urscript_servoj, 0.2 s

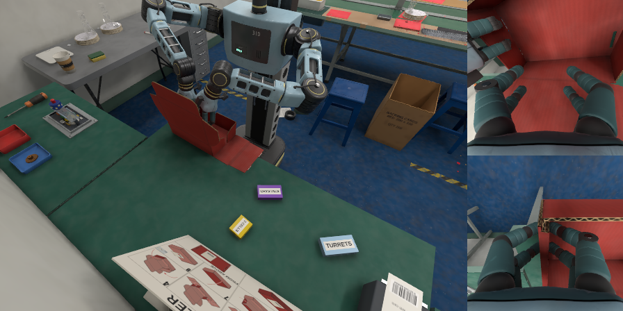R joints 114 32 -124 112 -86 63 166, 453 -114 833, 14 -1 -99, 3 100 -1, 6, tips 19 -12 127, 19 10 127, -19 10 128, -19 -11 127. L joints 76 32 -69 100 -102 77 136, 519 15 920, 24 -41 -88, 35 88 -31, 63, tips 19 40 131, 19 -40 131, -19 -40 131, -19 40 131. Torso joints 602. Base. Camera 968 497 1489, -51 -36 -78, -56 83 -1
servoj([1.9935, 0.5639, -2.1604, 1.9473, -1.5046, 1.0934, 2.8969]) # right
rq_move(241) # right
set_thumb([0.019, -0.012, 0.127]) # right
set_index([0.019, 0.010, 0.127]) # right
set_middle([-0.019, 0.010, 0.128]) # right
set_ring([-0.019, -0.011, 0.127]) # right
servoj([1.3231, 0.5625, -1.2031, 1.7504, -1.7876, 1.3380, 2.3781]) # left
rq_move(111) # left
set_thumb([0.019, 0.040, 0.131]) # left
set_index([0.019, -0.040, 0.131]) # left
set_middle([-0.019, -0.040, 0.131]) # left
set_ring([-0.019, 0.040, 0.131]) # left
set_torso([0.602])
set_base([0.000, 0.000, 0.0000])

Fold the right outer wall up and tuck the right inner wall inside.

servoj([1.9866, 0.5636, -2.1605, 1.9433, -1.5025, 1.0878, 2.8891]) # right
rq_move(255) # right
set_thumb([0.019, -0.010, 0.127]) # right
set_index([0.019, 0.006, 0.126]) # right
set_middle([-0.019, 0.003, 0.125]) # right
set_ring([-0.019, -0.002, 0.123]) # right
servoj([1.3202, 0.3783, -1.1929, 1.4888, -1.6679, 1.4018, 2.5274]) # left
rq_move(110) # left
set_thumb([0.018, 0.040, 0.131]) # left
set_base([0.000, 0.000, -0.0007])
